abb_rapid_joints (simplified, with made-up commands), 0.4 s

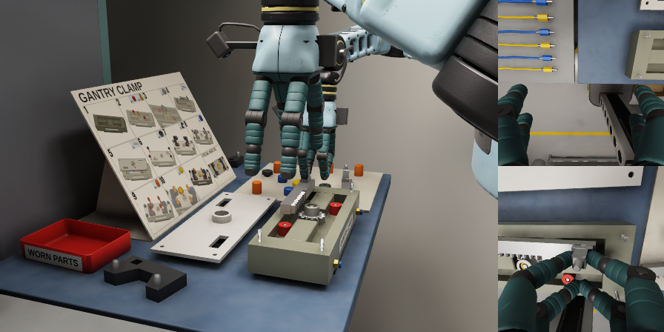R joints 104 44 -101 120 -80 76 -15, 392 -92 103, 0 13 -99, -1 -99 -13, 8, tips 19 -12 130, 19 13 130, -19 3 130, -19 -6 130. L joints 125 79 -96 125 -67 109 -40, 343 301 238, 0 0 -100, 0 -100 0, 112, tips 19 66 131, 19 -66 131, -19 -66 131, -19 66 131. Torso joints 682. Base. Camera 200 834 370, 32 -91 -26, -94 -33 0
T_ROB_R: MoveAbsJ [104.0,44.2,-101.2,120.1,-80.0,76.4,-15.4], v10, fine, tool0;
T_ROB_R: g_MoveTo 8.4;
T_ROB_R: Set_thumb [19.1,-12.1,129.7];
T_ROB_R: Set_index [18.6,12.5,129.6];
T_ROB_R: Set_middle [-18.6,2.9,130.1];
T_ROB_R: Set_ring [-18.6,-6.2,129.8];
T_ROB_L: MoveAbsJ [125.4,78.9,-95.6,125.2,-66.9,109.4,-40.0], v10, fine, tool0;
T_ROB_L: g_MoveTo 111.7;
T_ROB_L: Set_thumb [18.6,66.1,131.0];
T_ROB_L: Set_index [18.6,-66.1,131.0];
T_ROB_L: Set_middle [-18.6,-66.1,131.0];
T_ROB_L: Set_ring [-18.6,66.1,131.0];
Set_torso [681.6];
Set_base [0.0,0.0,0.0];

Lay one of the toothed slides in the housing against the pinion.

T_ROB_R: MoveAbsJ [103.6,44.6,-102.7,120.7,-81.4,74.4,-15.3], v30, fine, tool0;
T_ROB_R: g_MoveTo 0.0;
T_ROB_R: Set_thumb [19.3,13.0,115.8];
T_ROB_R: Set_index [17.6,-28.9,94.8];
T_ROB_R: Set_middle [-18.6,-36.1,94.0];
T_ROB_R: Set_ring [-18.6,33.2,96.1];
T_ROB_L: MoveAbsJ [125.4,79.0,-95.6,125.2,-66.9,109.4,-40.1], v10, fine, tool0;
